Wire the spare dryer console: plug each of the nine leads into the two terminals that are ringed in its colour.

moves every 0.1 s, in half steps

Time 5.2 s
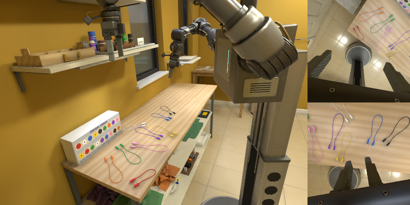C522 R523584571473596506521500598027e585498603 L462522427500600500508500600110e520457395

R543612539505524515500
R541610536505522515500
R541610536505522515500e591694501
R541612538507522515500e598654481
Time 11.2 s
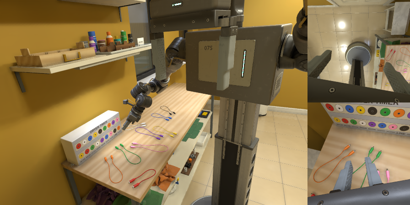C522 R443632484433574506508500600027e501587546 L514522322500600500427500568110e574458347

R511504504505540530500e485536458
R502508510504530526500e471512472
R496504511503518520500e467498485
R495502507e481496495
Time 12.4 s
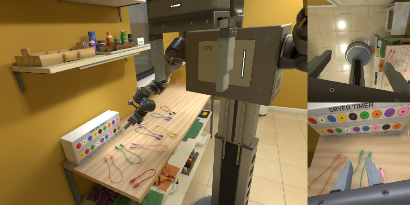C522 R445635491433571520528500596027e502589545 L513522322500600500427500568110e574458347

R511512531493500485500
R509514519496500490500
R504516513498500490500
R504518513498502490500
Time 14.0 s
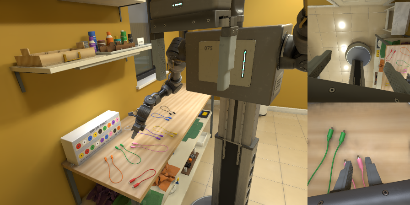C522 R451665506458590513530500595027e527590549 L514522322500600500427500568110e574458348

R503520504
hold
hold
hold
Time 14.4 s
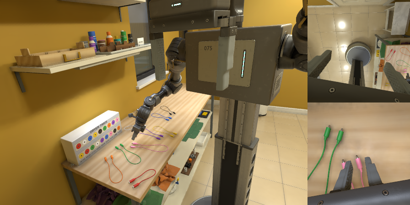C522 R451667507458590513530500595027e527591549 L514522322500600500427500568110e574458348

hold
hold
hold
R500500498
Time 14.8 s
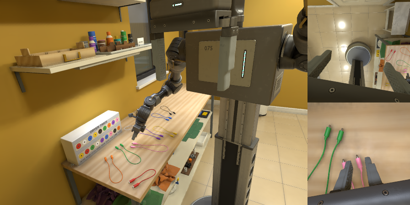C522 R452667507458590513530500595027e527591549 L514522322500600500427500568110e574458348

hold
hold
hold
R501516496500494500500
R501532492502488500500
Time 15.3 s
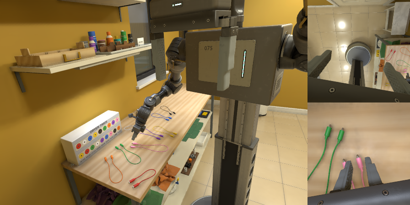C522 R452668506458590512529501596027e526591549 L514522322500600500427500568110e574458348

R499544494502486500500
R497546496500490500500
R500540498
R502526498
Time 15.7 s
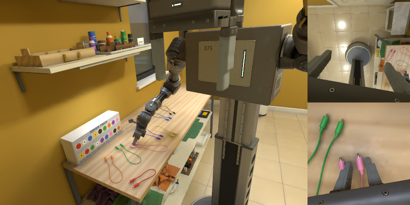C522 R451677505458590510522500598027e524592548 L514522322500600500427500568110e574458348

R502512498
R502506498500498500500
hold
R502506500
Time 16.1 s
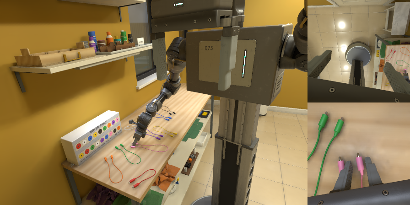C522 R451678505457590510522500598027e524592547 L514522322500600500427500568110e574458347

hold
R502506500500500498473
hold
hold
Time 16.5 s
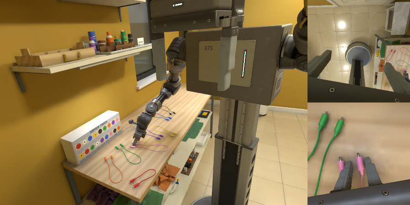C522 R451678505457590510522500598019e524592547 L514522322500600500427500568110e574458347

hold
hold
hold
R500486500e497492509
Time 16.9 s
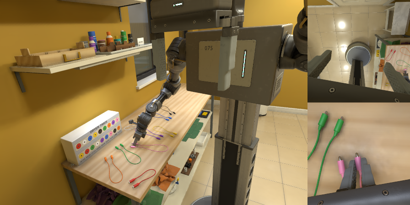C522 R452678505457590510522499598011e524592547 L514522322500600500427500568110e574458348

R498452500498500500500e499482518
R471430507498508502500
R431434524500520502500
R398444535502528500500
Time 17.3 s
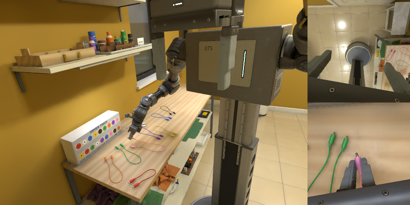C522 R443665508457589513530500595011e522591548 L514521322500600500427500568110e574458348

R385446542500530498500e425540442
R390464543500528498500
R401494541502522500500
R422522533502512500500
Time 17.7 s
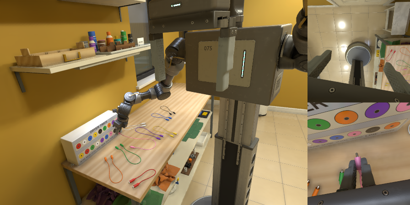C522 R421661517461590520547500589011e506597538 L513522322500600500427500568110e574458348

R449532525500504500500
R472528517
R491516506
R498504500
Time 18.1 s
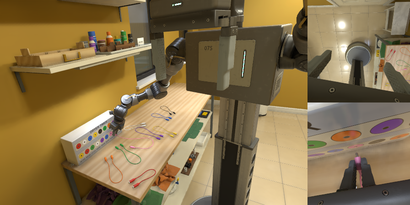C522 R415665519461590520547500588011e500595538 L514522322500600500427500568110e574458348

hold
hold
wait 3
R502502502
hold
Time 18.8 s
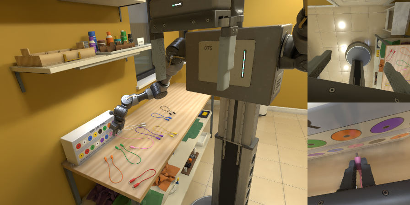C522 R415666520461590520547500588011e500595538 L514522322500600500427500568110e574458348

hold
R500498500
hold
hold
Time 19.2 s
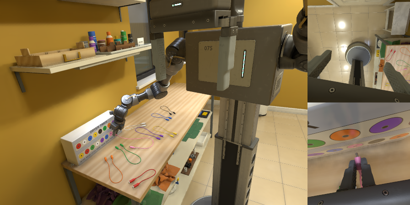C522 R415666520461590520547500588011e500595538 L514522322500600500427500568110e574458348

R496500501
R490500504500502502500
R489500506
R489500506
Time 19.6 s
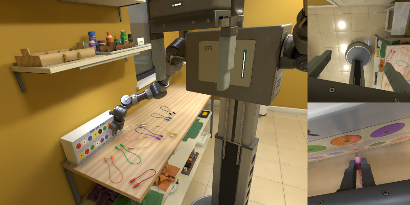C522 R414666520461590521548500588011e500594538 L514522322500600500427500568110e574458348

R489500506
R489500508
R489498506
R487498506
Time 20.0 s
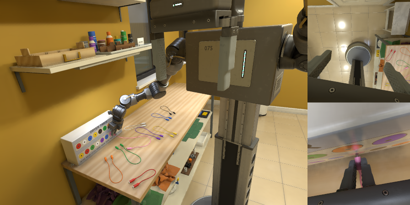C522 R412666522461590521548500588011e498594538 L514522322500600500427500568110e574458348

R485500509
R481500509
R480500512
R476500512
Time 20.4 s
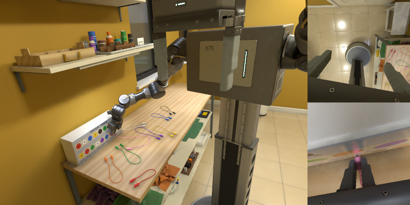C522 R411666522462590520547500588011e496594537 L515522322500600500427500568110e574458348

hold
R483500509
hold
hold
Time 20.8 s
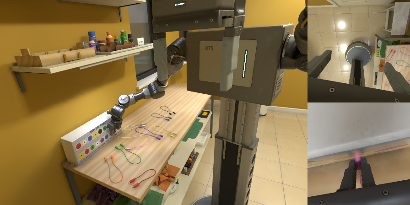C522 R410666522462590520547500588011e496594537 L515522322500600500427500568110e574458348

R489500506
R494500503
R500500500e503494508
R504500497
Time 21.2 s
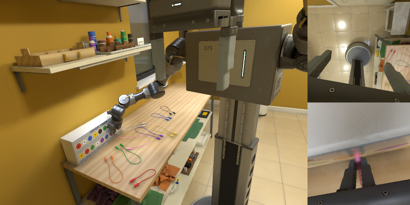C522 R410666522461590521548500588011e496593538 L514522322500600500427500568110e574458348

R506500497
hold
hold
R502498500500500500500
hold
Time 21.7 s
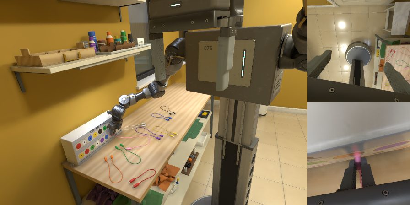C522 R410666522460589521548501588011e497593538 L514522322500600500427500568110e574458347

hold
hold
R500500500
hold
hold
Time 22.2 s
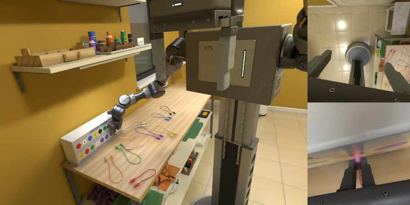C522 R410666522460589521548501588011e497593538 L514522322500600500427500568110e574458347

hold
R500500500500500500515
hold
hold
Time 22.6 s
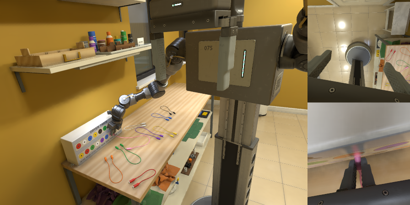C522 R410666522460589521548501588012e497593538 L514522322500600500427500568110e574458347

hold
hold
hold
R506492497
R518470487500496498500
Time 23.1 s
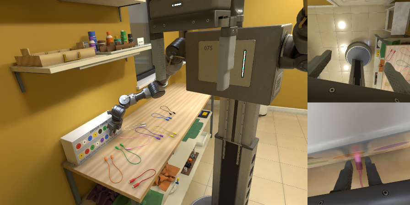C522 R411665522460589521548501588026e497593538 L514522322500600500427500568110e574458347

R536452476499488496500
R553462455499462492500
R568486436498438488500
R578512424497424482500
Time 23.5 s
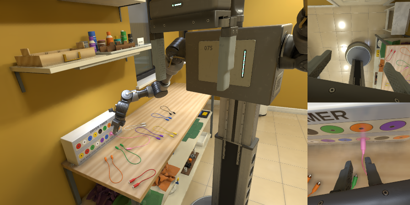C522 R420659513461591510525499597026e502593541 L514522322500600500427500568110e574458347

R584528419496428478500e503486518
R584536419498446478500
R577534426501466480500
R561526441501482484500
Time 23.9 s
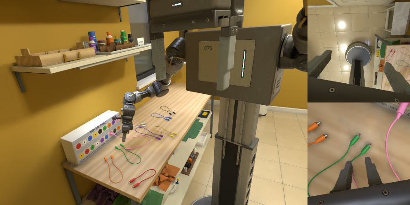C522 R437665497473596496485500599026e502593541 L514522322500600500427500568110e574458348

R546518458502490488500
R525508480501496492500
R509504494
hold
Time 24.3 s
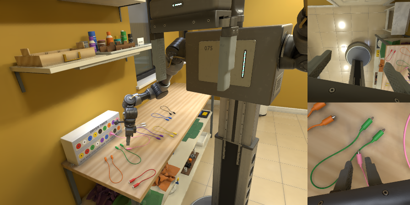C522 R443667492479598496481500598026e501595538 L514522322500600500427500568110e574458348

hold
R500502500
R502512500500502500500
R504528499500506500500
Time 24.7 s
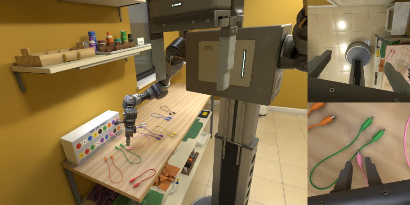C522 R443668492480598496482500598026e501595538 L514522322500600500427500568110e574458348

R504538499500508500500
R502540500500508500500
R502532500500506500500
R500524500500504502500
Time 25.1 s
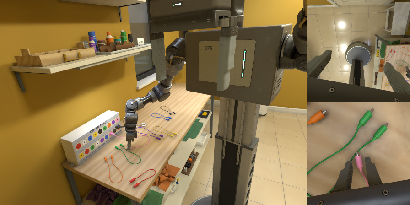C522 R444676492480598497487500599026e504598536 L514522322500600500427500568110e574458348

R500512500
hold
hold
hold
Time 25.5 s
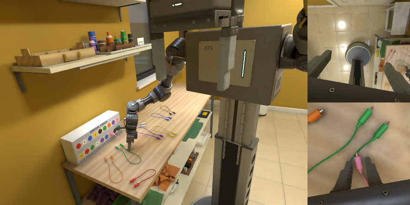C522 R444678492479598497487500599026e505599536 L514522322500600500427500568110e574458348

hold
hold
hold
R500498500
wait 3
R500500500500500500473
hold
hold
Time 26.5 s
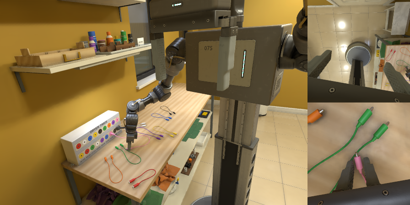C522 R444678492479598497488500599014e505598536 L514522322500600500427500568110e574458348

hold
hold
hold
R500484500
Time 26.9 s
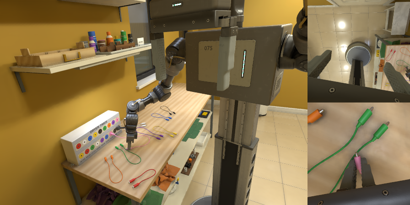C522 R444677492479598497488500599011e505598536 L514522322500600500427500568110e574458348

R500454502
R495428521500506500500e476472524
R489416553500516498500e453430557
R487430557500518498500e448416564
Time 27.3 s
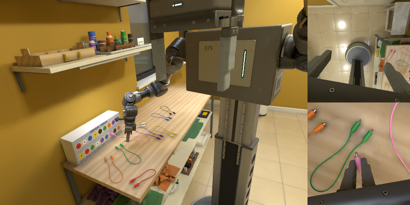C522 R442663498478598499495500600011e501592542 L514522322500600500427500568110e574458347

R492464534e468448536
Re489484510
hold
R502500498
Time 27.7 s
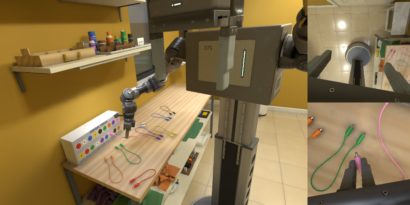C522 R441660501479598499497500600011e497585547 L514522322500600500427500568110e574458347

hold
hold
R497494509500502500500
R489472542500512498500e478442536
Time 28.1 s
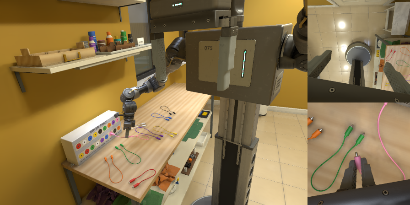C522 R441659502479598499499500600011e497585547 L514522322500600500427500568110e574458347

R481446578500524498500e468400560
R476432597500530498500e472384564
R477432601500534498500e488404551
R476432599500540498500e502432536
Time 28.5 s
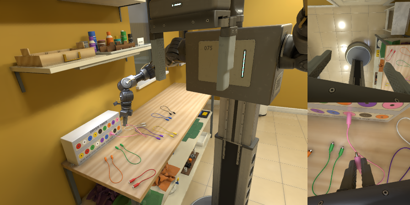C522 R436646522481598503521501598011e492564559 L514522322500600500427500568110e574458347

R474442596502548500500e506458521
R465480579502542500500e495482505
R455520560502532500500
R458538540502518500500
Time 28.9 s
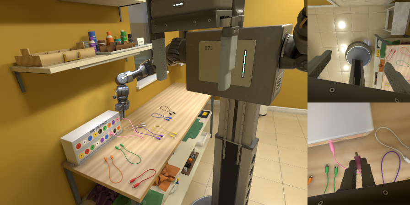C522 R429644537483598509547500588011e491559561 L514522322500600500427500568110e574458347

R467536522
R483524509
hold
R502498500
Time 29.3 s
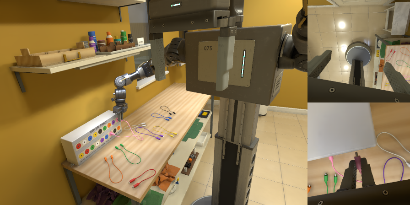C522 R425648539483598509548500588011e489561558 L514522322500600500427500568110e574458347

hold
hold
hold
R496500501
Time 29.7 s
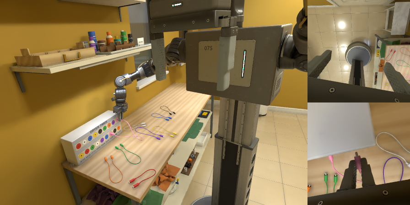C522 R425648539483598509548500588011e489561559 L514522322500600500427500568110e574458348

R494500503500500502500
R492498503
R494498503
R492498503
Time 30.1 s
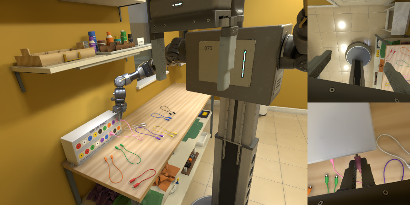C522 R424647540482598509548500588011e488561558 L514522322500600500427500568110e574458347

R493500505
R492500503
R494500503
hold
